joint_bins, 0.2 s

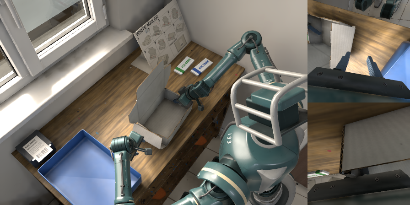R joints 109 37 -125 122 -128 59 -87, 481 -130 28, 57 6 -82, -12 99 -1, 10. L joints 79 69 -73 113 107 -74 51, 423 219 99, 7 -48 -87, -13 86 -49, 51. Torso joints 267. Base. Camera 16 599 1185, 38 -45 -81, -76 -65 0

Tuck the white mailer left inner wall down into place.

128 128 128 128 128 128 128 21 114 129 127 128 132 151 120 117 128 128 128 128
